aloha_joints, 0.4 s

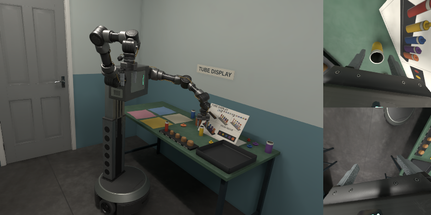R joints -6 147 8 96 -79 56 109, 386 -503 1371, 0 0 -100, 0 100 0, 110. L joints 86 16 -126 47 -59 22 60, 657 297 887, -1 0 -100, 92 38 -1, 66. Torso joints 825. Base. Camera 1148 -1592 1636, -42 86 -30, 89 46 7
[1.506, 0.279, -2.200, 0.815, -1.030, 0.383, 1.052, 0.60, -0.096, 2.560, 0.134, 1.677, -1.375, 0.969, 1.904, 1.00, 0.825, 0.000, 0.000, 0.000]

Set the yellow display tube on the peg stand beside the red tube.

[1.447, 0.251, -2.212, 0.742, -0.993, 0.388, 1.036, 0.60, -0.096, 2.560, 0.134, 1.678, -1.375, 0.969, 1.905, 1.00, 0.825, 0.000, 0.000, 0.000]
